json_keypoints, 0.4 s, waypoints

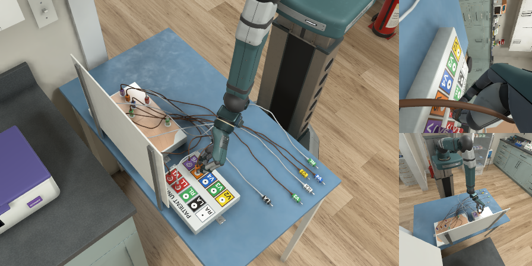R 672 94 73, 59 -40 -71, 61 79 7, 2, tips 15 34 124, 16 58 126, 7 45 62. Base. Camera 1148 493 1199, -42 -36 -83, -66 76 1
{"arm": {"points": [601.5, 141.3, 157.6, 665.2, 85.0, 72.2, 678.6, 102.2, 73.7], "thumb": [15.3, 34.4, 123.9], "index": [16.1, 57.9, 125.5], "middle": [6.7, 44.7, 62.4]}, "base": [0.0, 0.0, 0.000]}

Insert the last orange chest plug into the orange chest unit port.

{"arm": {"points": [600.6, 140.1, 147.6, 665.4, 84.9, 62.5, 677.7, 100.5, 64.1], "thumb": [17.4, 51.4, 117.9], "index": [19.1, 40.8, 118.5], "middle": [6.7, 44.7, 63.4]}}
